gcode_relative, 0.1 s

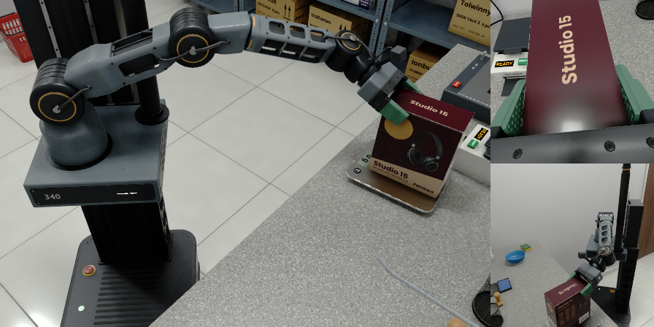R 121 760 1118, 56 71 -43, 78 -63 0, 79. Camera 937 351 1759, -72 4 -70, 6 100 0

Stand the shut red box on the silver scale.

G91 G1 X0.0 Y0.2 Z-1.4 A0.0 B0.0 C0.0 S72.6
